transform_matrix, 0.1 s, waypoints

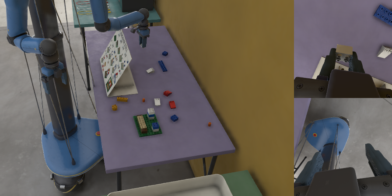R 229 -231 1025, 0 0 -100, 0 -100 0, 94. L 150 562 884, 0 0 -100, 92 -39 0, 31. Base. Camera 1278 -907 1969, -45 62 -65, 79 61 4
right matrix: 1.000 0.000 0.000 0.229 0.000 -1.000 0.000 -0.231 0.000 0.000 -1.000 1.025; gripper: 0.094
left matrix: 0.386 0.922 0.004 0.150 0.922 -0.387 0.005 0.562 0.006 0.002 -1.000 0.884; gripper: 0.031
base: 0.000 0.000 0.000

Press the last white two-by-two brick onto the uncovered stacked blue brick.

left matrix: 0.386 0.923 0.000 0.150 0.923 -0.386 -0.004 0.562 -0.003 0.002 -1.000 0.884; gripper: 0.000
base: 0.000 0.000 0.001
